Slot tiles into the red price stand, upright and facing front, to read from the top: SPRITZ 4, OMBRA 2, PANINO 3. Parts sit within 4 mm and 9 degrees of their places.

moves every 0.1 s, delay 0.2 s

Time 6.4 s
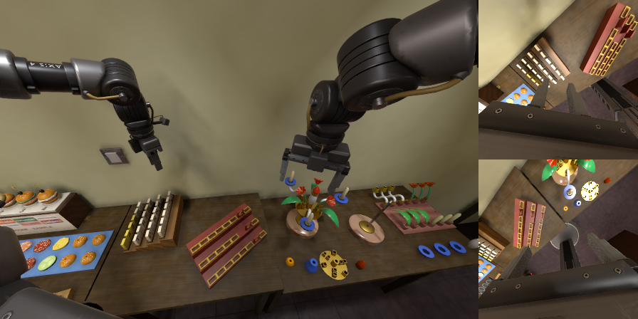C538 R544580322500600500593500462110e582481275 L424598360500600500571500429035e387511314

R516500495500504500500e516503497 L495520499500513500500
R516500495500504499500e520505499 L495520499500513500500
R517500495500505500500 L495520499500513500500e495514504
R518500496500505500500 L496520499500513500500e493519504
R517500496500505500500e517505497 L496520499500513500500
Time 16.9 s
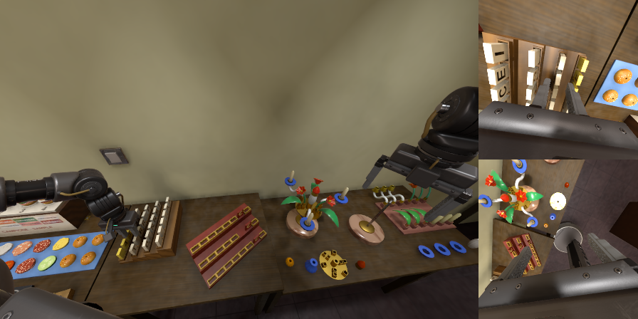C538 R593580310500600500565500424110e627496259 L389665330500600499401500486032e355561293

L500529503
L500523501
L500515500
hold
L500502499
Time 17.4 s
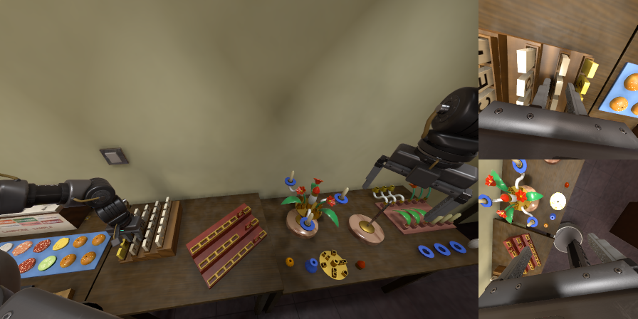C538 R593581310500600500565500424110e627496258 L389676331500600499401500485032e358565298

hold
hold
hold
L500500500500500500469
hold
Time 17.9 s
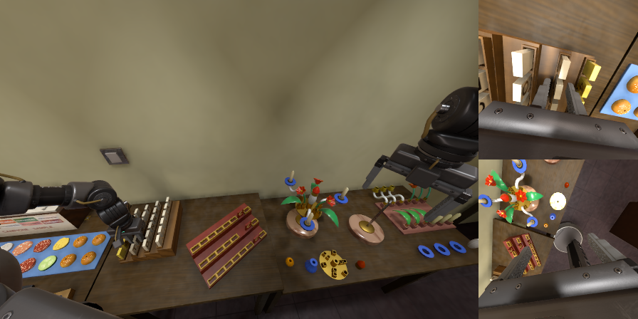C538 R593580310500600500565500424110e627496259 L389678331500600499401500485032e359566299

hold
hold
hold
hold
L500495500
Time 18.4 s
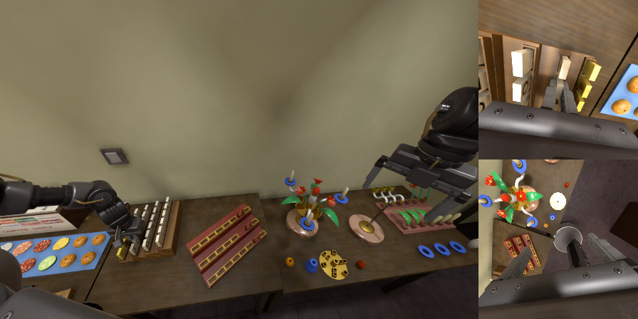C538 R593580310500600500565500424110e627496259 L389678331500600499401500485011e359566299

L500488500
L500475500
L500461499
L504453499500499500500
L511454498500498500500
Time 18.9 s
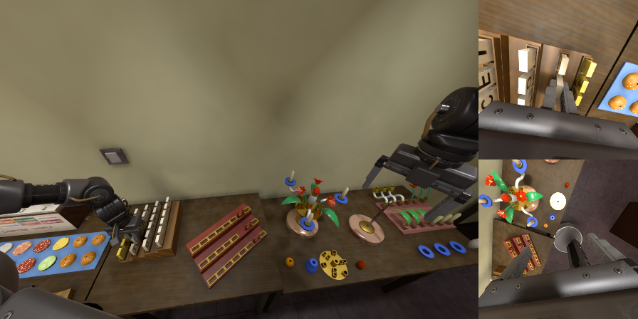C538 R593580310500600500565500424110e627496259 L389672331500600499401500485010e357564297

L524463496500488500500
L540475494500472500500
L551485492499457500500e517494530
L554492492499449500500e523496536
L552495492500446500500e527497538
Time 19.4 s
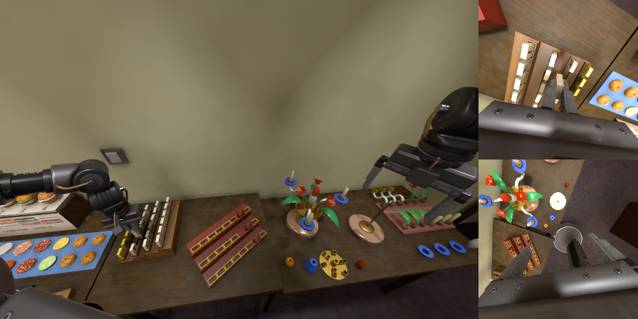C538 R593580310500600500565500424110e627496259 L400654329500600500407500462010e356559295

L552496491500445500500
L552496491500445500500
L552496491500445500500
L552497491500444500500
L553498491500443500500e550500540
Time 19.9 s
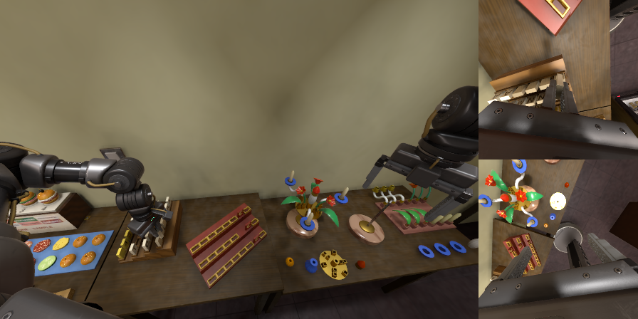C538 R593580310500600500565500424110e627496259 L425652325500600500470500404010e369558313

L553499491500444499500e553498537
L551500491500451500500e557498534
Re501500501 L545501492500462500500e554493528
L533502494500478500500e543493520
L520502497500490499500
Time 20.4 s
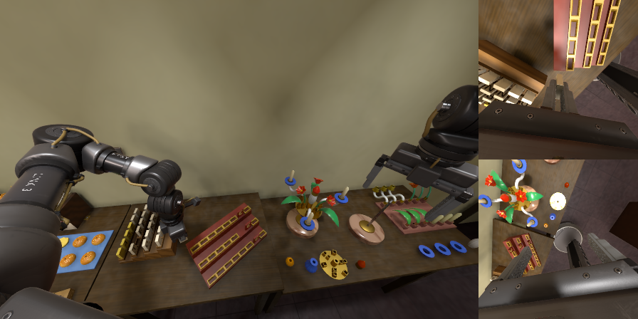C538 R593580310500600500565500424110e626496258 L449651321499600500553501415010e393558331

L509501498
hold
hold
hold
L499510500
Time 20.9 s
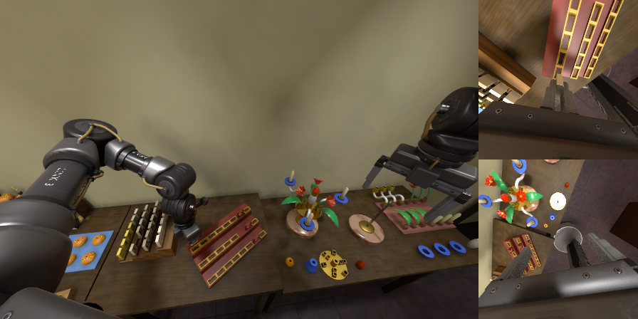C538 R593580310500600500565500424110e627496259 L457652320500600500565500424010e405557337

L499520500
L498527499
L499525500
L499521500
L500517500
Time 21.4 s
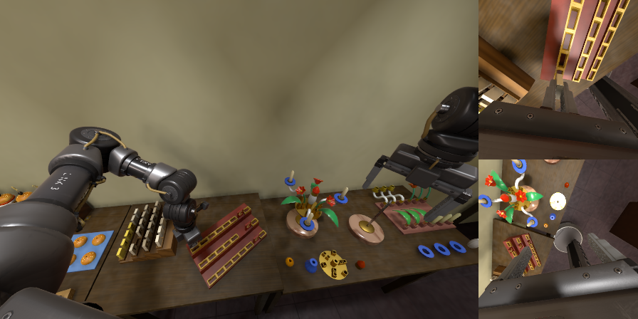C538 R593581310500600500565500424110e626496259 L456659320500600500565500424010e404562337

L500512500
L500509500
hold
hold
hold
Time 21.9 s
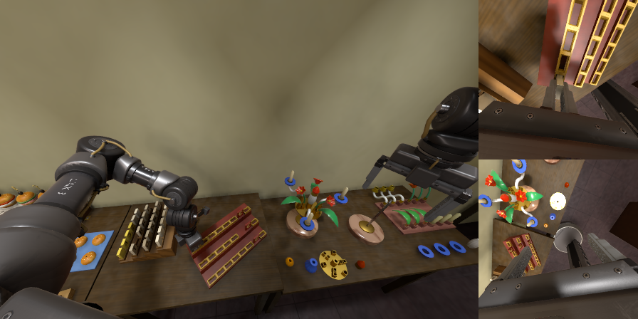C538 R593581310500600500565500424110e626496259 L456666320500600500565500424010e405568336

hold
hold
L500500500500500501521
hold
hold
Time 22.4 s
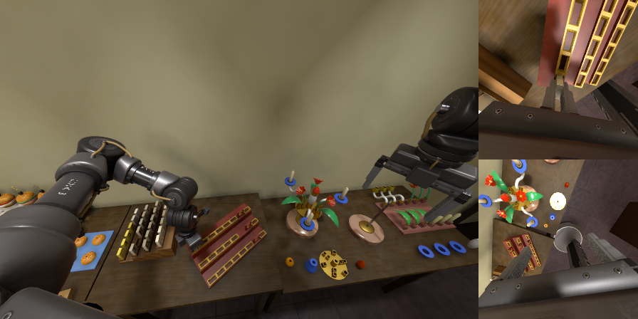C538 R593580310500600500565500424110e627496259 L456666320500600500565500424010e405569336

hold
L500496500
L500489500
L499477501e498479502
L498466501
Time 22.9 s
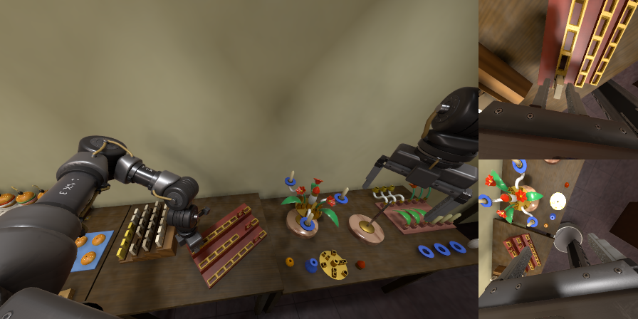C538 R593580310500600500565500424110e627496259 L456666320499600500565500424031e406568336

L491464506500498500500
L480472513500496500500
L468485521500492500500
L460498526500487500500
L457506529500483500500
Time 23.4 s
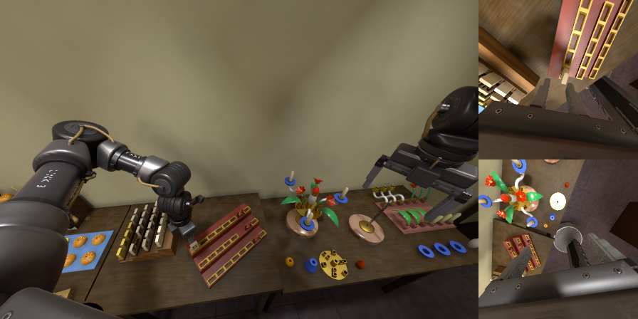C538 R593580310500600500565500424110e626496259 L451652323499600500567501426031e400557335

L457509529500481500500e463501477
L458508529500481500500e467500478
L459507528500481500500e473500480
L459508528500481501500
L459508528501480501500
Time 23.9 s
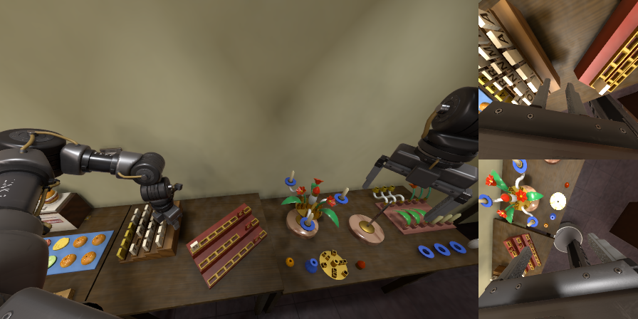C538 R593580310500600500565500424110e627496259 L431655337500600500585500448031e382556324

L458509528501480500500
L459508528501481500500
L458508528500481500500
L459508528500480500500
L459508528500480500500e498502498
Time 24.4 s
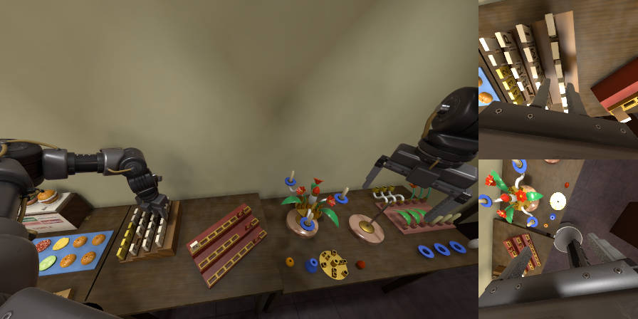C538 R593580310500600500565500424110e627496259 L411659350500600500597500478031e373558316

L459508528501481501500
L459509528501483501500
L461509526500486501500
L468508522500491500500
L477505517501495500500
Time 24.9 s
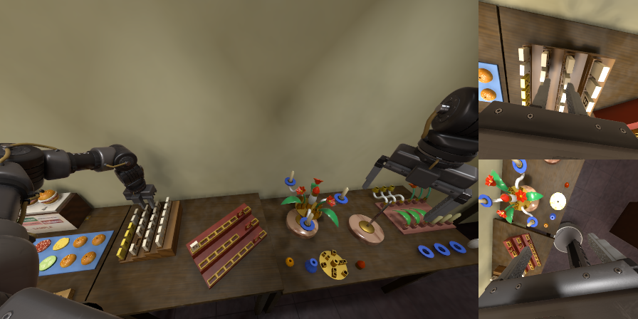C538 R593581310500600500565500424110e627496259 L391663364500600499600500509031e372560316

L487503509
L494501504
hold
hold
hold
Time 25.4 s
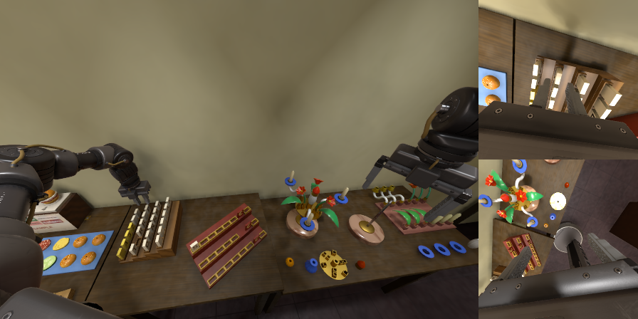C538 R593581310500600500565500424110e627496259 L383665369500600500599500515031e374563318

L500511499
L501522499
L501529499
L501529500
L500523500
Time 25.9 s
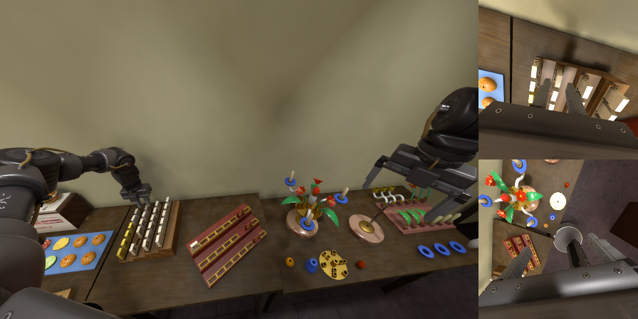C538 R593581310500600500565500424110e627496259 L383670369500600500599500515031e375565318

L500515500
hold
hold
hold
L500500500
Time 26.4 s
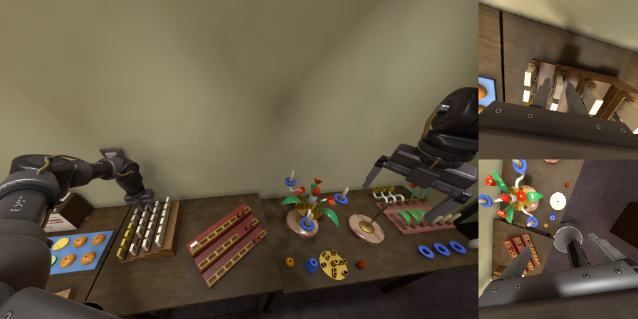C538 R593581310500600500565500424110e627496259 L383678369500600500599500515031e378571320

hold
L500500500500500500469
hold
hold
hold
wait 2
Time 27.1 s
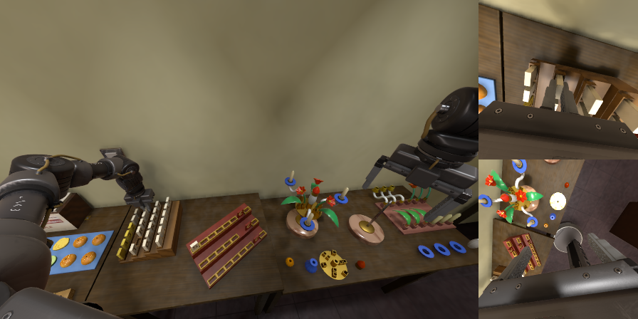C538 R593581310500600500565500424110e627496259 L383678369500600500599500515011e378571320

L500496500e500494502
L500488500
L500474500
L500458499
L504451497500501500500
L511453493
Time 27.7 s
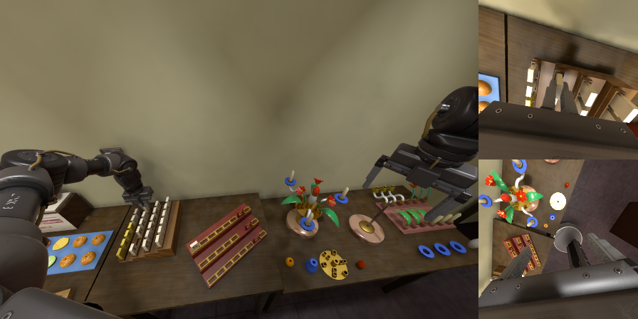C538 R593580310500600500565500424110e627496259 L383672369500600500599500515010e377567319

L524465487499504500500
L538477480499509500500e495484495
L547488475499515500500
L549494473499519500500
L549496473499520500500
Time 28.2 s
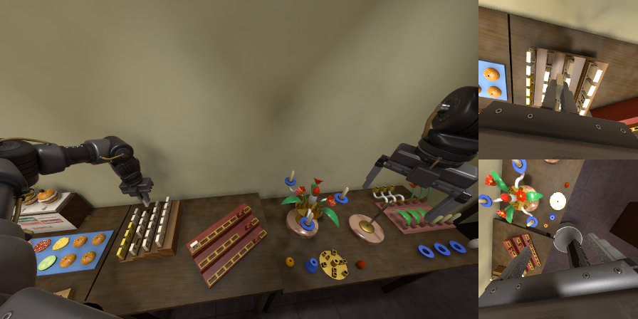C538 R593580310500600500565500424110e627496259 L394654364500600500600500507010e371557315

L549497474500521500500
L548497474500521499500
Re500499500 L548497474500521499500e516496514
L548497474499520500500
L548497474499520500500
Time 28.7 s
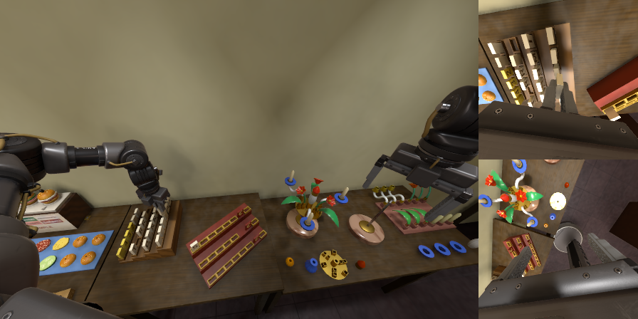C538 R593580310500600500565500424110e627496259 L417652351499600500596501473010e374555318

L548498474499520500500
L548497474500520499500
L548498474500520499500e535498522
L548498474500521500500
L547500474500519500500
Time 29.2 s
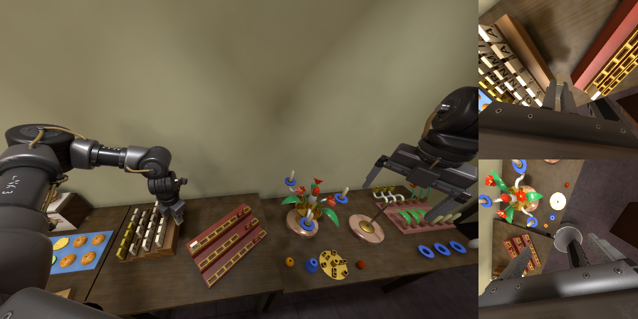C538 R593580310500600500565500424110e626496259 L440651339500600500582500443010e386555327

L546501475500515500500
L539502479499510500500
L528502485499506500500
L515502492
L506501496
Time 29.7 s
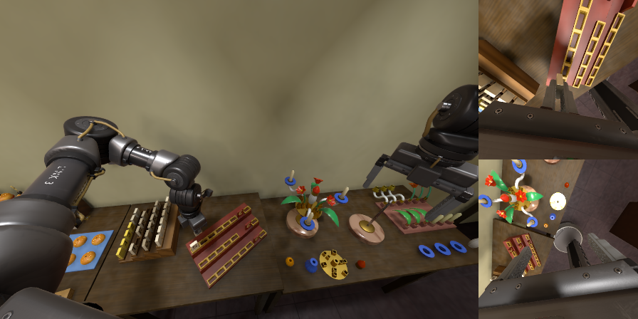C538 R593580310500600500565500424110e626496258 L461651328499600500565501424010e406555337

hold
hold
hold
L500510500
L500520500
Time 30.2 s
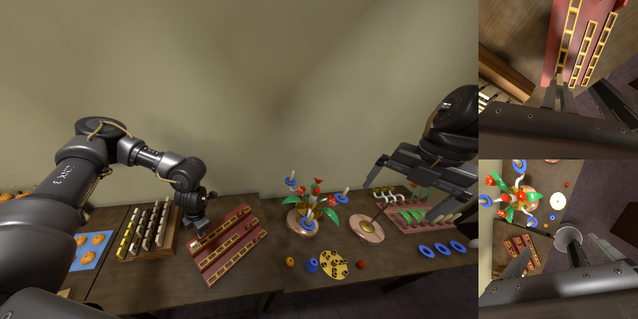C538 R593580310500600500565500424110e627496258 L464651326500600500564500423010e411556339

L500527499500499499500e502520499
L499526500501499499500e503517499
L499522500e501515499
L500517499
L501511500
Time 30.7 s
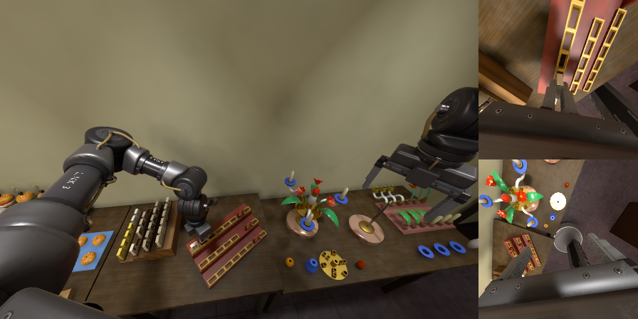C538 R593581310500600500565500424110e627496259 L464662326500600500565500424010e412563339

L500508500
hold
L500502500
hold
hold
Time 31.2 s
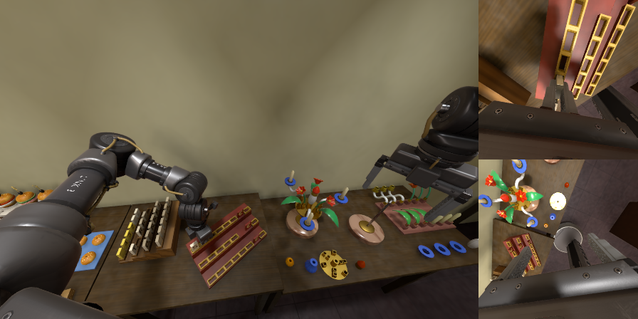C538 R593580310500600500565500424110e627496259 L463666326500600501565500424010e412567338

hold
L500499500500500500521
hold
hold
hold
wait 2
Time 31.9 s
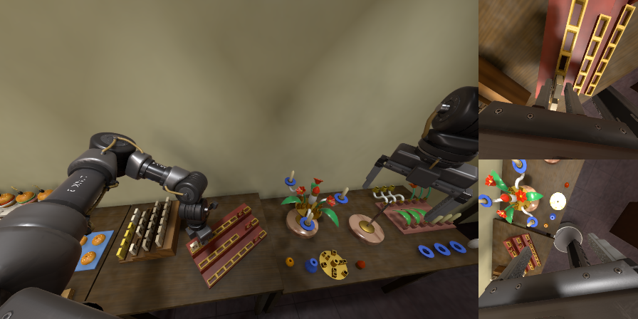C538 R593580310500600500565500424110e627496259 L464666326500600500565500424031e412567338

L500496499
L500489499
L499478500
L498467501
L490464503500499500500
L478472507500497500500
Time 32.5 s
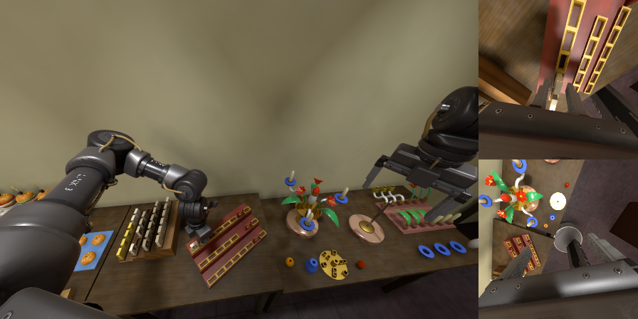C538 R593580310500600500565500424110e627496259 L463662326500600500565500424031e411564338

L462486511499491500500e460486485
L448499516499483500500e447495477
L440507518499477500500e443500471
L438511519500474500500e445504468
L438511519500473500500
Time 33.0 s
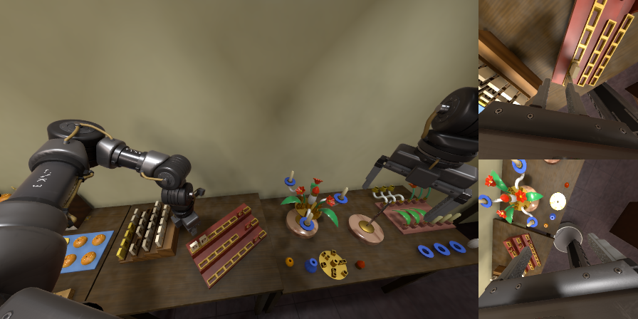C538 R593581310500600500565500424110e626496259 L451652330500600500573500432031e396556333

L439511519500473501500
L440510519500473501500
L440511519501473501500
L439512519500473500500e473504472
L438512519500473500500e479502477
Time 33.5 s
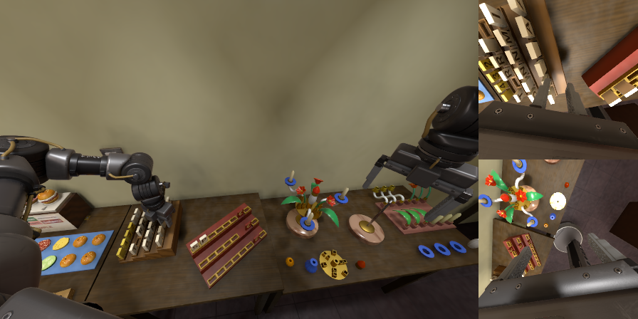C538 R593580310500600500565500424110e627496259 L421657339500600499595500470031e373558317

L442511518500477500500
L449511516501482501500
L461509512501489501500
L475507508
L486504505500498500500
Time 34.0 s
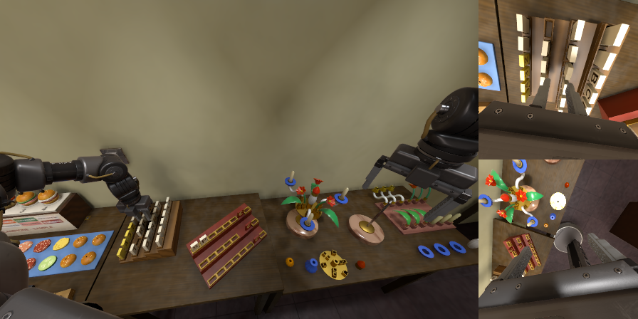C538 R593581310500600500565500424110e627496259 L393663348500600499600500510031e364560306

hold
L498500500
hold
hold
L500511500
L500522500
